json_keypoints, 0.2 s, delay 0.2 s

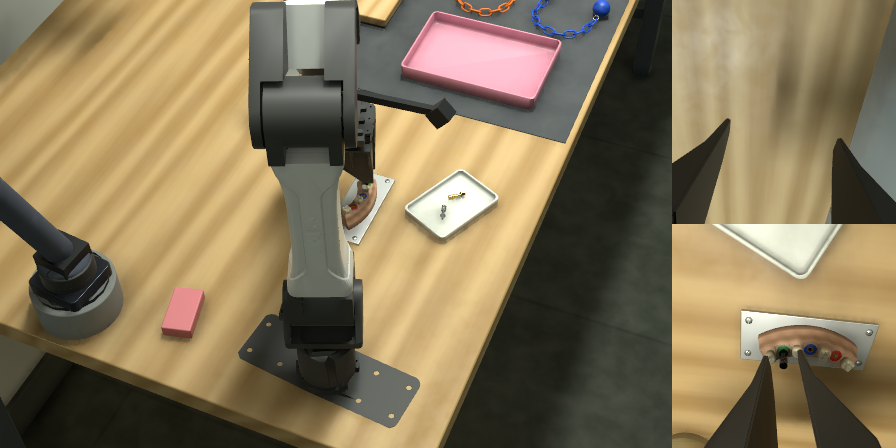R 306 -217 51, 0 1 -100, -91 -40 0, 21. L 393 295 111, 2 -2 -100, 1 100 -2, 75. Camera -511 -702 1029, 55 36 -75, 50 -86 -5
{"right": {"points": [305.8, -217.9, 171.0, 324.5, -208.6, 51.1, 287.2, -225.0, 51.0]}, "left": {"points": [390.7, 297.8, 231.3, 393.8, 342.9, 110.4, 392.6, 247.9, 112.3]}}

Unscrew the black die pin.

{"right": {"points": [302.0, -212.9, 171.2, 320.7, -220.7, 51.2, 283.4, -205.2, 51.2]}, "left": {"points": [390.7, 297.7, 231.3, 393.7, 342.7, 110.4, 392.5, 247.8, 112.3]}}
